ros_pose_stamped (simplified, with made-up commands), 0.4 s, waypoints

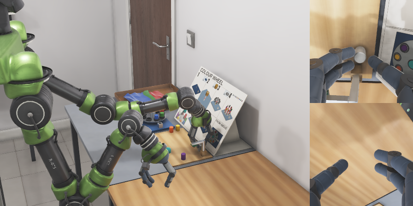R 446 -325 142, 9 1 -100, -77 64 -7, 40, tips 0 -29 145, 12 27 146, -12 28 147. L 775 16 48, 0 0 -100, 100 -4 0, 19, tips 0 19 146, 12 -18 147, -12 -18 147. Base. Camera 15 -1468 972, 32 86 -40, 93 -36 -2
right_pose: {position: {x: 0.4463, y: -0.3246, z: 0.1421}, orientation: {x: -0.425, y: 0.904, z: -0.017, w: 0.042}}
right_gripper: {position: 0.0395}
right_thumb: {thumb_x: 0.0000, thumb_y: -0.0291, thumb_z: 0.1454}
right_index: {index_x: 0.0115, index_y: 0.0275, index_z: 0.1465}
right_middle: {middle_x: -0.0115, middle_y: 0.0276, middle_z: 0.1468}
left_pose: {position: {x: 0.7755, y: 0.0164, z: 0.0482}, orientation: {x: -0.722, y: -0.692, z: -0.001, w: 0.002}}
left_gripper: {position: 0.0194}
left_thumb: {thumb_x: 0.0000, thumb_y: 0.0188, thumb_z: 0.1456}
left_index: {index_x: 0.0115, index_y: -0.0178, index_z: 0.1468}
left_middle: {middle_x: -0.0115, middle_y: -0.0177, middle_z: 0.1469}
base: {forward: 0.0000, left: 0.0000, turn_left: 0.000}

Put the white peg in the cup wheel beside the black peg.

right_pose: {position: {x: 0.4463, y: -0.3240, z: 0.1423}, orientation: {x: -0.431, y: 0.901, z: -0.018, w: 0.045}}
right_thumb: {thumb_x: 0.0000, thumb_y: -0.0288, thumb_z: 0.1454}
right_index: {index_x: 0.0115, index_y: 0.0269, index_z: 0.1464}
right_middle: {middle_x: -0.0115, middle_y: 0.0271, middle_z: 0.1467}
left_pose: {position: {x: 0.7752, y: 0.0162, z: 0.0387}, orientation: {x: -0.722, y: -0.692, z: -0.001, w: 0.002}}
left_gripper: {position: 0.0197}
left_thumb: {thumb_x: 0.0000, thumb_y: 0.0192, thumb_z: 0.1456}
left_index: {index_x: 0.0115, index_y: -0.0174, index_z: 0.1467}
left_middle: {middle_x: -0.0115, middle_y: -0.0174, middle_z: 0.1469}
base: {forward: 0.0000, left: -0.0005, turn_left: 0.000}
